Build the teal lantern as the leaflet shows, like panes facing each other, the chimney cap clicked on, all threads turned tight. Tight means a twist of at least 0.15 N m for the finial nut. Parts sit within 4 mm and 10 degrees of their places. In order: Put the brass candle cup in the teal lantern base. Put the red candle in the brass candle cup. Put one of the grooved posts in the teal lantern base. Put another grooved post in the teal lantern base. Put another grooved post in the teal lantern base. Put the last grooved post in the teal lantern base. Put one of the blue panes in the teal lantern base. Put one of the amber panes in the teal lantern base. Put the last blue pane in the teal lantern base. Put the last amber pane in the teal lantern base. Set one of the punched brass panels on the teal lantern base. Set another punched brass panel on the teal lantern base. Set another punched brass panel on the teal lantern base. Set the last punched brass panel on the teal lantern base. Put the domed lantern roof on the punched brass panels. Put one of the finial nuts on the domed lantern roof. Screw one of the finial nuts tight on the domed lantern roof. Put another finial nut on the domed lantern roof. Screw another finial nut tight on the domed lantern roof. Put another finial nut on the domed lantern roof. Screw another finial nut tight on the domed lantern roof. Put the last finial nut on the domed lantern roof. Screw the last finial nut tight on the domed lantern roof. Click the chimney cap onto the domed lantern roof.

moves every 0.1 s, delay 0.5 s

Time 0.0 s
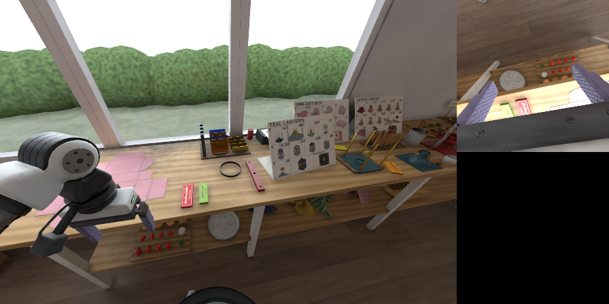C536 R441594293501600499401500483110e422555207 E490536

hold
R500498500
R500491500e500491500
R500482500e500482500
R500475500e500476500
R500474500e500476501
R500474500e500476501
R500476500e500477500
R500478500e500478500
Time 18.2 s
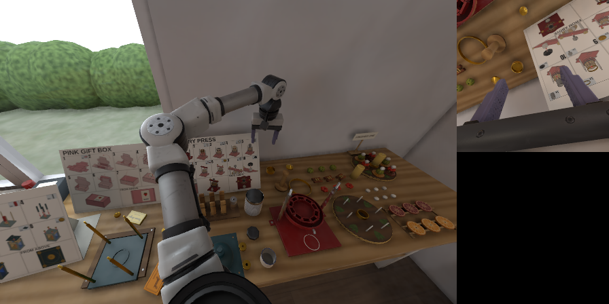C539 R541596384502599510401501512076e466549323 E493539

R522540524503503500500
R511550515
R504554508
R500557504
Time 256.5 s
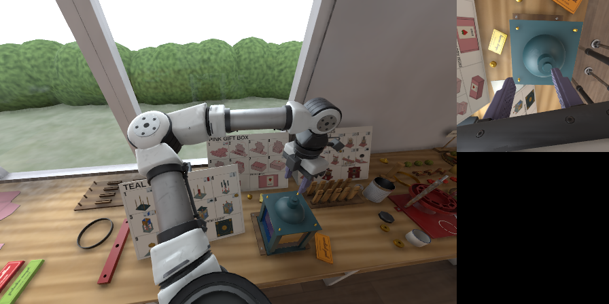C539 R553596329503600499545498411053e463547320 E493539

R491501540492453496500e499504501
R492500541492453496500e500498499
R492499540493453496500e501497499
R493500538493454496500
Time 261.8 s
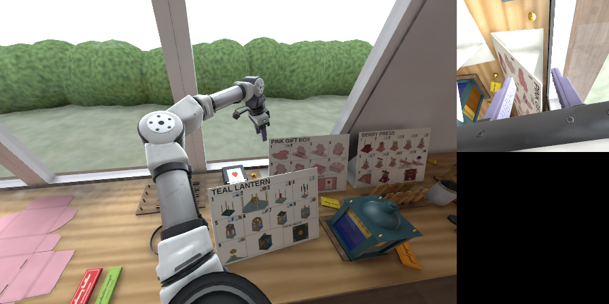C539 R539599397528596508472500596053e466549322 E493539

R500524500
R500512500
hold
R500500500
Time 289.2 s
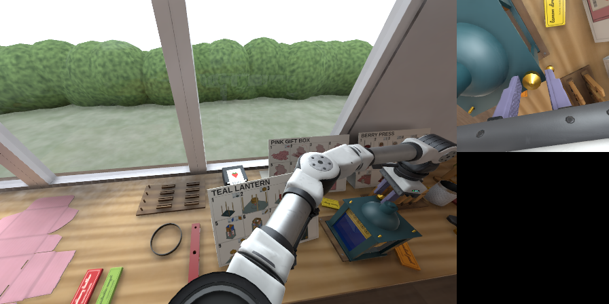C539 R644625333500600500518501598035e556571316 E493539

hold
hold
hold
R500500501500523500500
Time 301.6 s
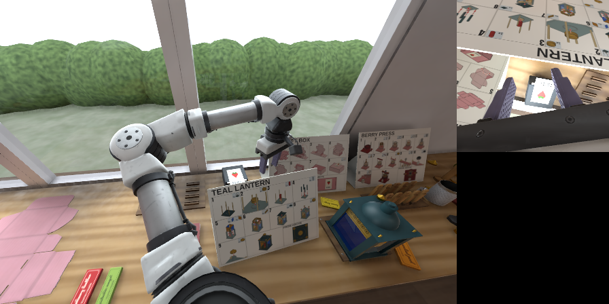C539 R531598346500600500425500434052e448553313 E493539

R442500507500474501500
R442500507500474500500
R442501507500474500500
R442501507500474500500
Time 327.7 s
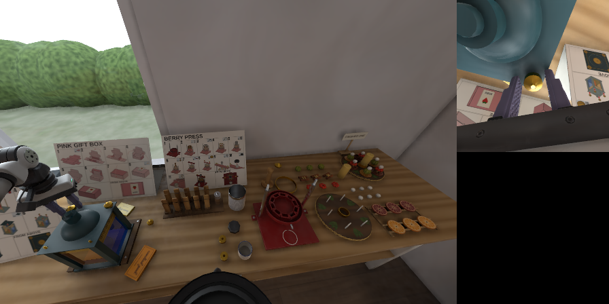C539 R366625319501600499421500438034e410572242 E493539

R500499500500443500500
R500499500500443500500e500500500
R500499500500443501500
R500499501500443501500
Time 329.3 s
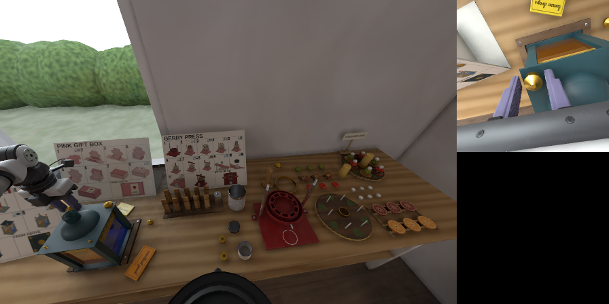C539 R366624320501600499596499530034e411569243 E493539

R500500500500443500500
R500500500500443500500
R500500500500443500500
R500500500500443500500
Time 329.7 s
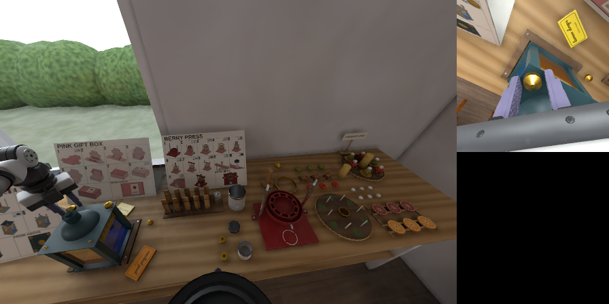C539 R366624320501600499543500590034e411568243 E493539

R500500500500443500500
R500499500500443501500
R500499500499443500500
R500500500500443500500e500498501
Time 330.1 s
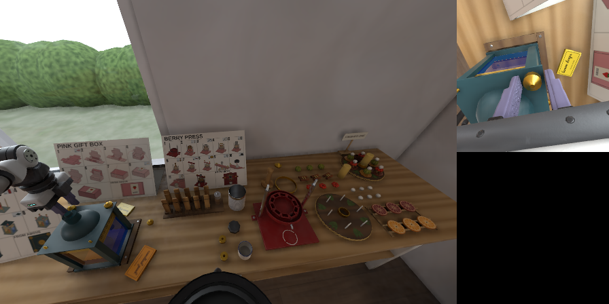C539 R366624320501600499473501596034e411567243 E493539

R500500500500447500500
R500500500500466500500
R500500500500486500500
hold
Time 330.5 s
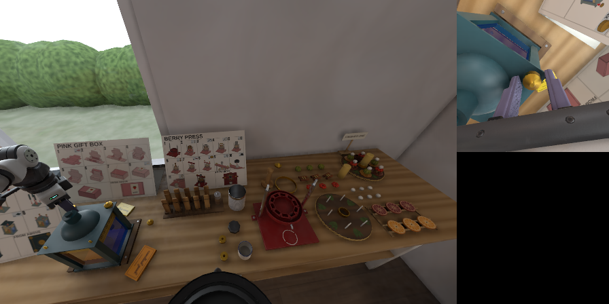C539 R366624320501600499411501546034e411565243 E493539

R500500500500500500482
hold
hold
hold
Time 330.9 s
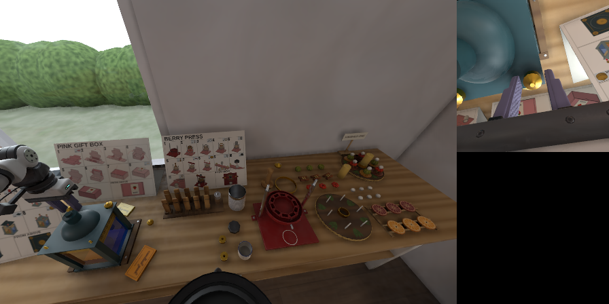C539 R366624320501600499401501487034e412564243 E493539

hold
hold
hold
R500500500500500500504
hold
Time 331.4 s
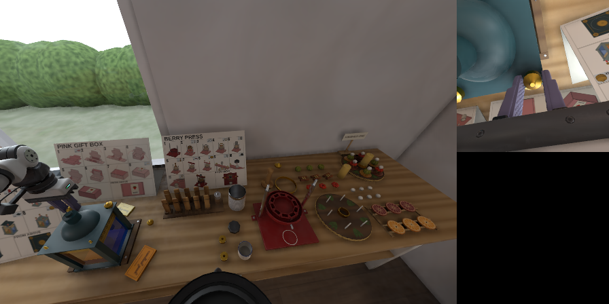C539 R366624320501600499401501486024e412564243 E493539

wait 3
R500500500500523500500
R500500500500546500500
R500500500500556500500
R500500500500557500500
R499500500500557500500
R499500500500557500500
R499500500500557499500
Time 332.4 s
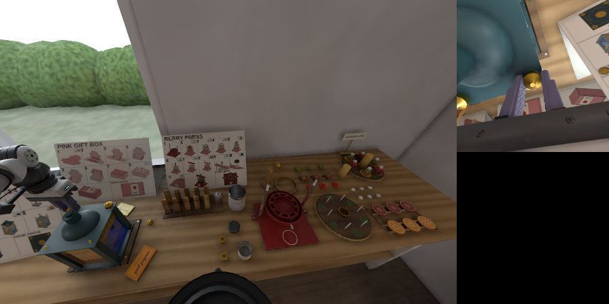C539 R366624320501600499402501517024e411564243 E493539

R499500500500557499500
R499500500500557500500
R499500501500557500500
R499501501500557500500
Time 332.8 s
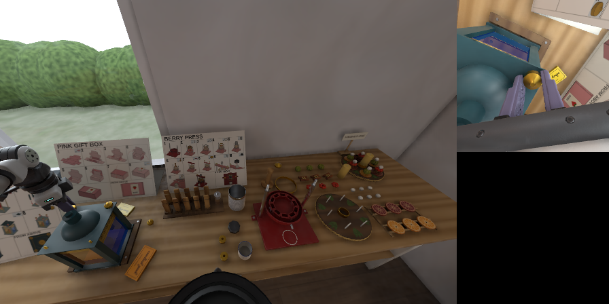C539 R366625320501600499437501578024e411566243 E493539

R499501501501557500500
R499501501501557500500
R499501501501557500500
R499501501500557499500
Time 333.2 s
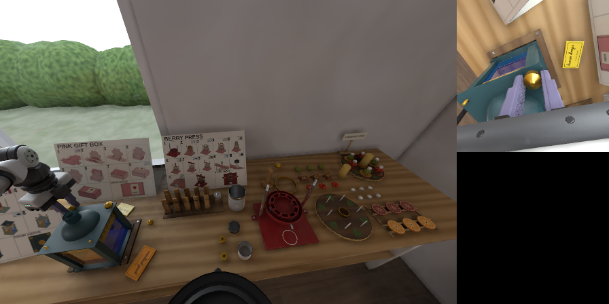C539 R366625320501600499514501599024e411567243 E493539

R499501502500557499500
R499501502500557499500
R500501502501558499500
R500501502501558499500e499508500
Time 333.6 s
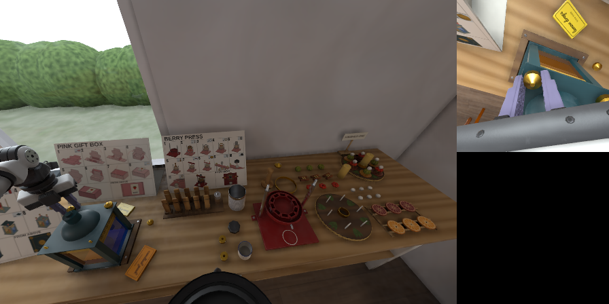C539 R366625319501600499588500548024e411569242 E493539

R500501502501557499500
R500501501500557499500
R500501501500557499500
R501501501500557499500
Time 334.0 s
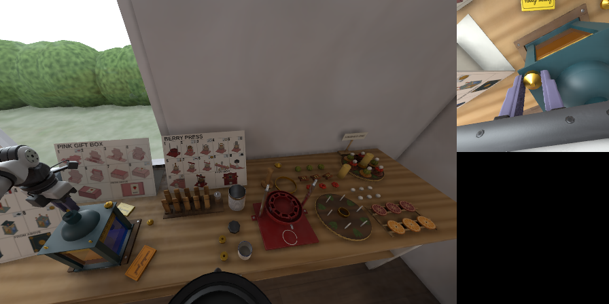C539 R366625319501600498598499479024e411570243 E493539

R501501501500557499500
R501501501500557500500
R501501501500557500500
R501501500500558499500
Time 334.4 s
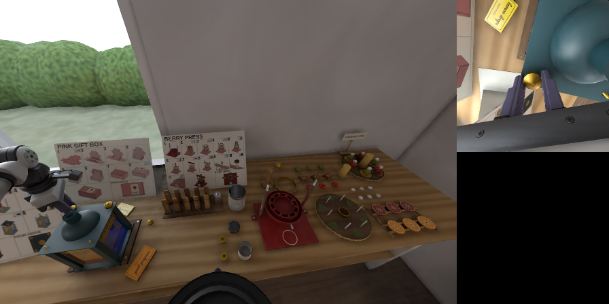C539 R366625319501600499551499414024e410572242 E493539

R501501500500554499511
R501501500500534499500
R501501500500513500500
hold
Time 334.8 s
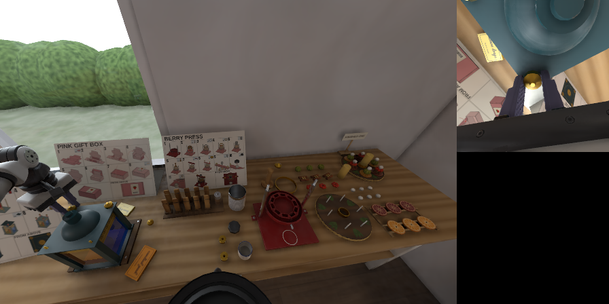C539 R366625320501600499462499408024e410572243 E493539

hold
hold
R499499500500496500500
R499499500500477500500
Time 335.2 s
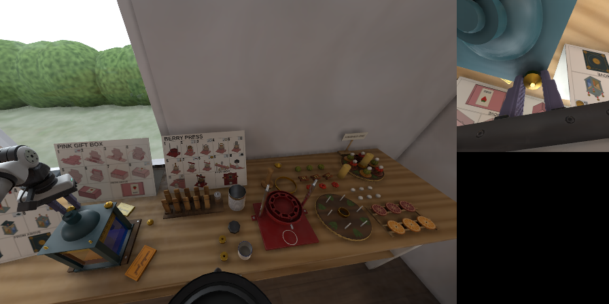C539 R366625320501600499422500438025e410573243 E493539

R500500500500457500500
R500500500500446500500
R500500500500443500500
R500500500500442500500
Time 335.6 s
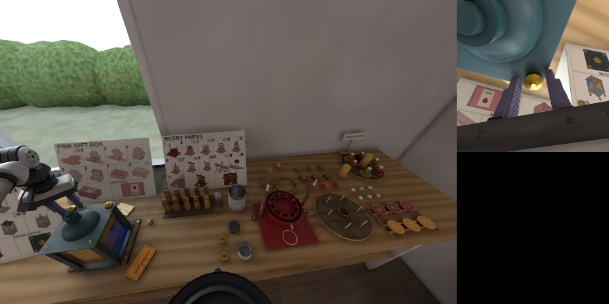C539 R366625320501600499422500437035e410573243 E493539

R500500500500443500500
R500500500500443500500
R500500500500443501500e500502499
R500500500500443501500
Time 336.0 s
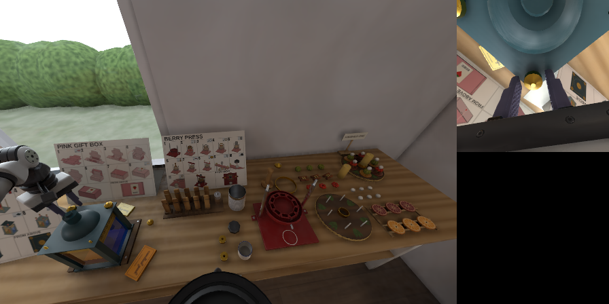C539 R366625320501600499471499404035e410572243 E493539

R500500500500443500500
R500500500500443500500
R500500500500443500500
R500500500500443501500
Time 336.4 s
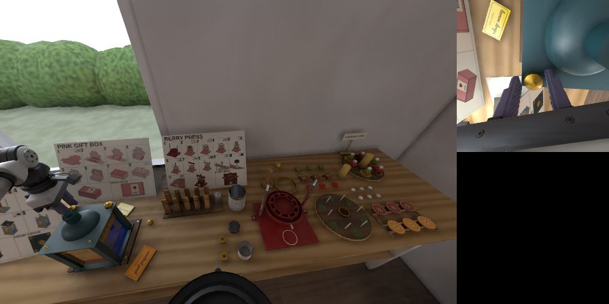C539 R366625320501600499551498414035e410571243 E493539

R500500500500443501500
R500500500500443500500
R500500500500443500500
R500500500500443500500
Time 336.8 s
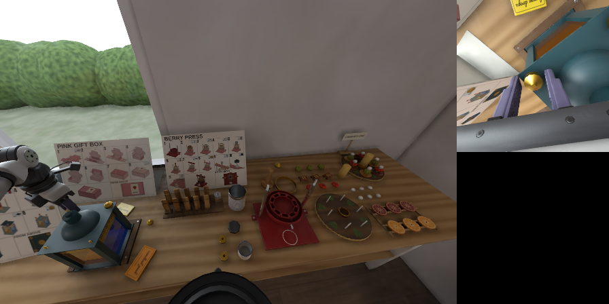C539 R366625320501600499598499479035e410571243 E493539

R500500500500443501500
R500500500500443501500
R500500500500443500500
R500499500500443500500
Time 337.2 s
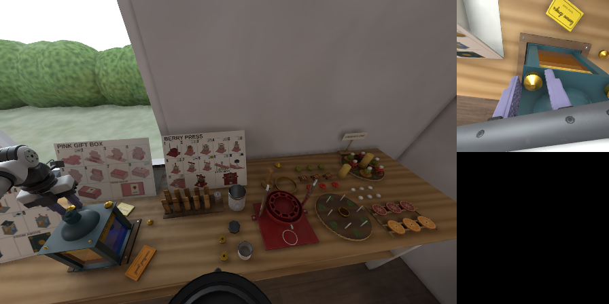C539 R366625320501600499576500565035e411569243 E493539

R500499500500443500500
R500500500500443500500
R500501500500443500500
R500500500500443501500
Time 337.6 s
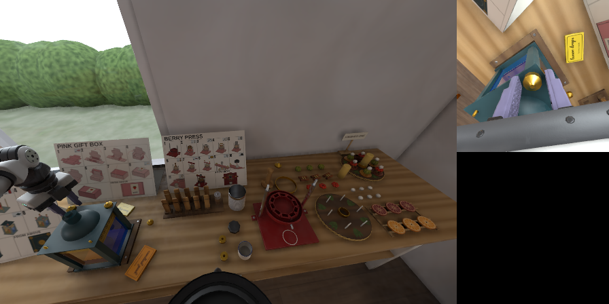C539 R366625320501600499503501600035e411568243 E493539

R500499500500443501500
R500500500500443500500e500498501
R500500500500447500500
R500500500500466500500
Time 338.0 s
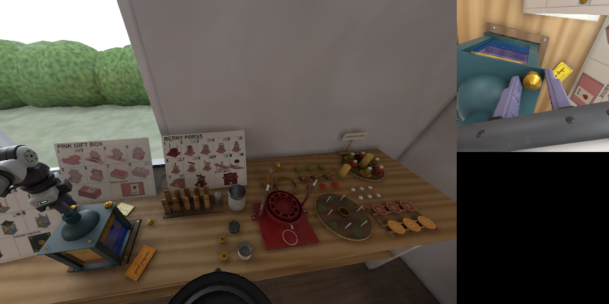C539 R366625320502600499429502570035e411566243 E493539

R500500500500486500500
R500500500
R500500500500500500482
hold
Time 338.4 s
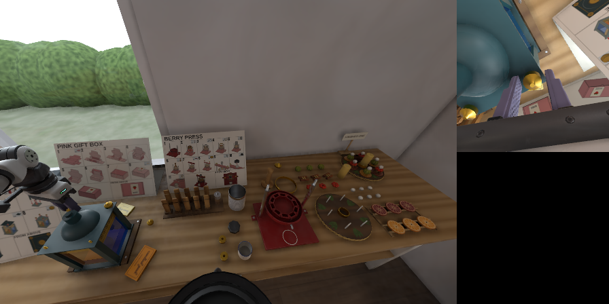C539 R366625320501600499400501498035e412564243 E493539

hold
hold
hold
hold
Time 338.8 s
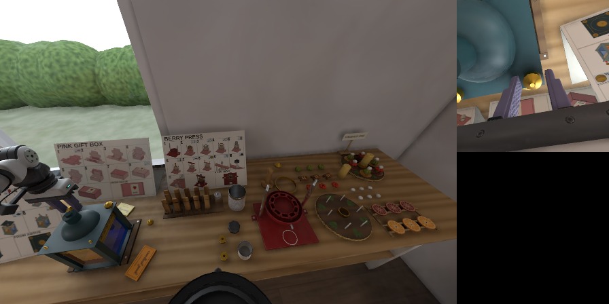C539 R366625320501600499401501485035e412564243 E493539

hold
R500500500500500500504
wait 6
R500500500500523500500
R500500500500546500500
R500500500500557500500
R500500500500557500500
R499500500500557499500
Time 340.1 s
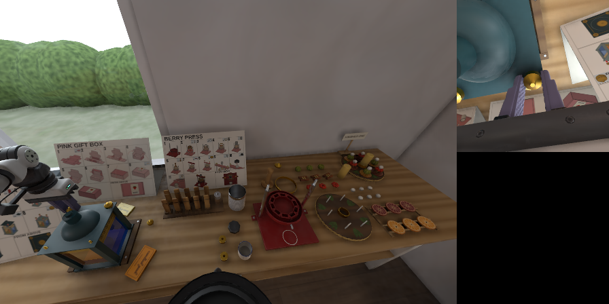C539 R366625320501600499401501486024e412564243 E493539

R499500500500557499500
R499500500500557500500
R499500500500557500500
R499500500500557500500
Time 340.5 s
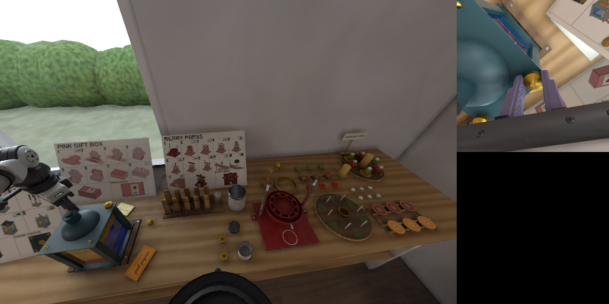C539 R366625320501600499417501555024e411565242 E493539

R499500501500557500500
R499500501500557500500
R499500501500557500500
R499500501500557500500
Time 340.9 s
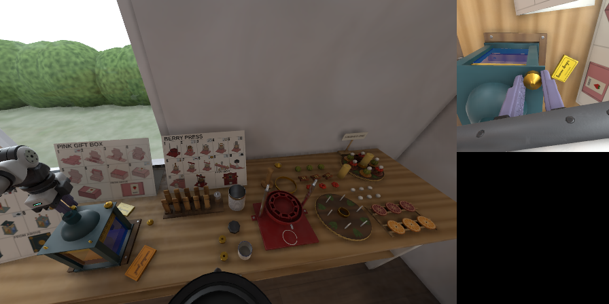C539 R366625320501600499474501596024e411567243 E493539

R499500501500557500500
R499500501501557499500
R499500501501557499500
R500500501500557499500
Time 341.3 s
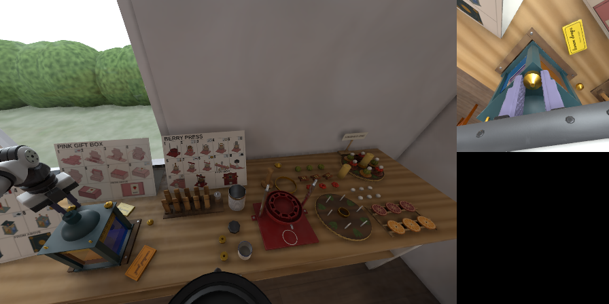C539 R366625320501600499561500579024e411569243 E493539

R500500501500557500500e499507501
R500500501501557500500
R500500501501558499500
R500500501500558499500
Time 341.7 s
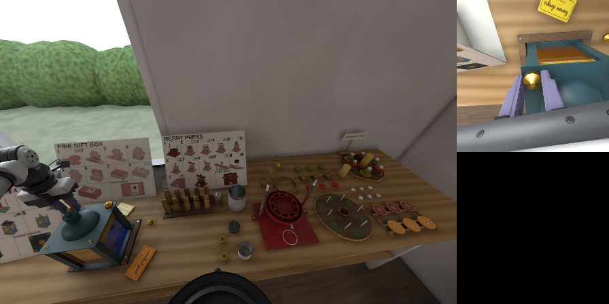C539 R366625319501600499600499509024e411570242 E493539

R500500501500557500500
R500500501500557500500
R500500501500557499500
R501500501500557499500
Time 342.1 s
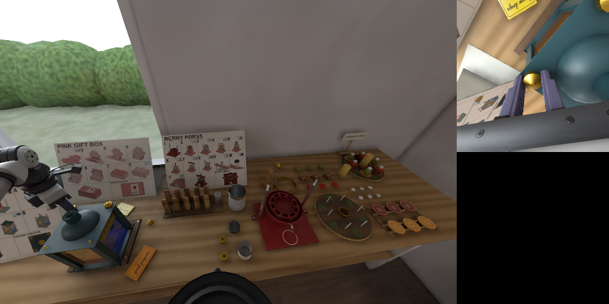C539 R366625319501600499574499433024e410572242 E493539

R501500500500557500500
R500500500500557500500
R500500500500554500511
R500500500500535500500
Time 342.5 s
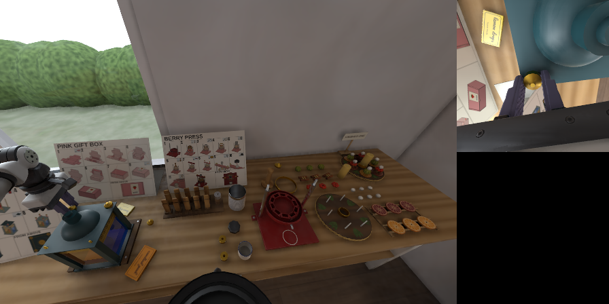C539 R366625320501600499502499400024e410572243 E493539

hold
hold
hold
hold
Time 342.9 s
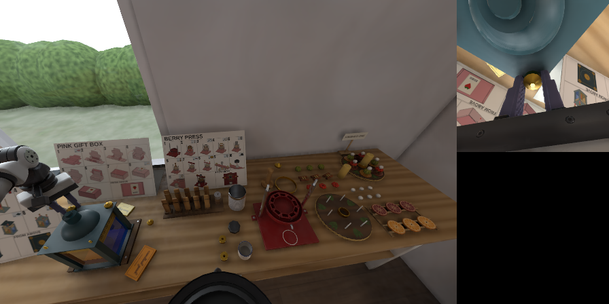C539 R366625320501600499429500430024e410573243 E493539

R500500500500496500500
R500500500500478500500
R500500500500459500500
R500500500500448500500
R500500500500446500500
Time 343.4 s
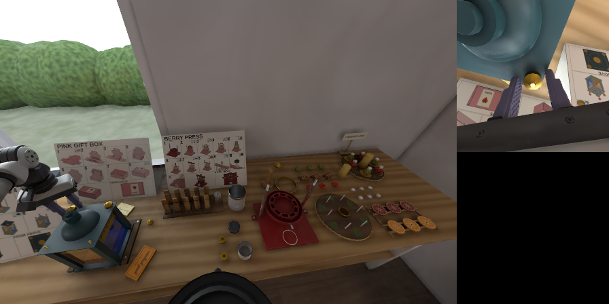C539 R366625320501600499421500438035e410573242 E493539

R500500500500446500500
R500500500500446500500
R500500500500445500500
R500500500500445500500e500500500
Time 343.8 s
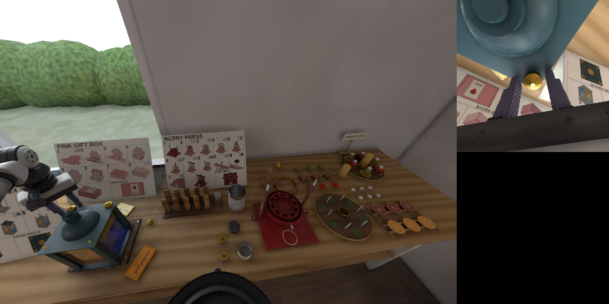C539 R366625320501600499451500413035e410572243 E493539

R500500500500445500500
R500500500500446501500
R500500500500446501500
R500500500500446500500
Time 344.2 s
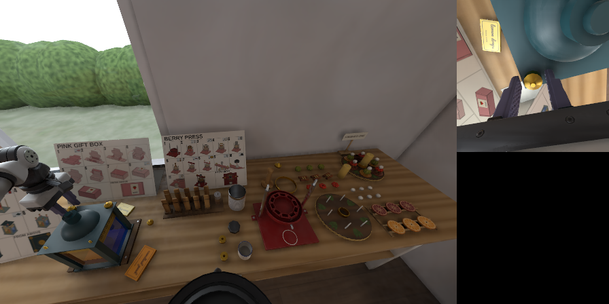C539 R366625320501600499527499404035e410571243 E493539

R500500500500445500500
R500500500500445500500
R501500500500446500500
R500500500500450500500
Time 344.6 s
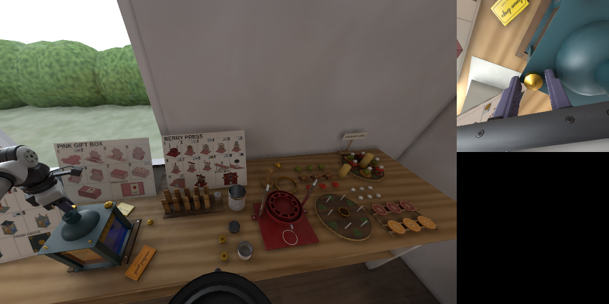C539 R366625320501600499587499451035e411571242 E493539

R500500500500467501500e499502501
hold
R500500500500498500500
R500500500500500500482
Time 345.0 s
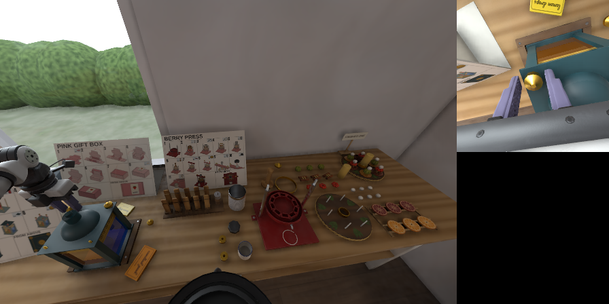C539 R366625320501600499596499527035e411569243 E493539

hold
hold
hold
hold
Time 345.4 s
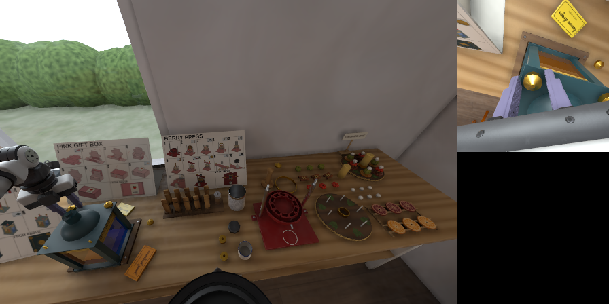C539 R366625320501600499579500562035e411570242 E493539

hold
R500500500500504499500
R500500500500522499504
R500500500500541500500
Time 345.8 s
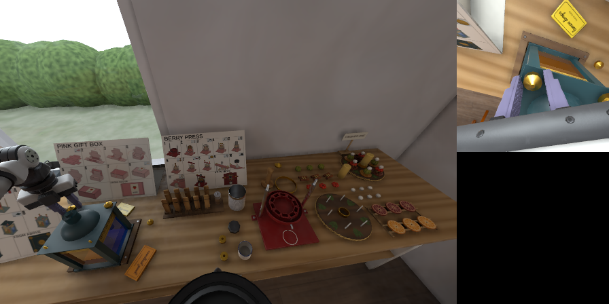C539 R366625320501600499579500562025e411570242 E493539

R500500500500551500500
R500500500500552499500
R500500500500553499500
R500500500500553499500
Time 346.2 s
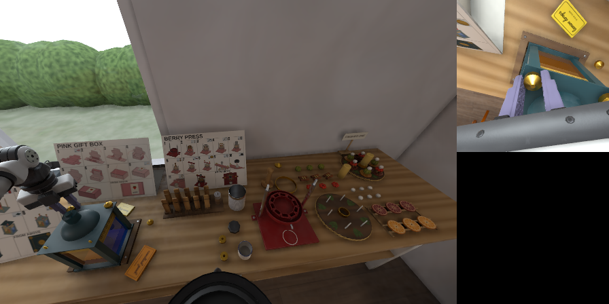C539 R366625320501600499582500558024e411570243 E493539

R500500500500553499500
R500500500500553499500
R500500500500553499500
R499500500500553499500
